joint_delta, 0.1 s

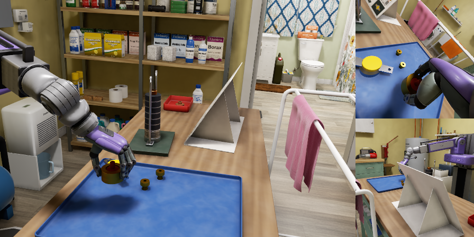R joints 25 78 59 32 -55 -60, 627 -169 94, 0 0 -100, 93 37 0, 49, tips 16 14 123, 21 77 123, 3 78 123, -13 69 119, -27 71 108. Torso joints 705. Base. Camera 908 -838 503, -17 92 -34, 98 19 5

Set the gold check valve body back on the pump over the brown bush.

R460545484459490590485t500524494i499483498m501488497r500498500l500501500 B500500500
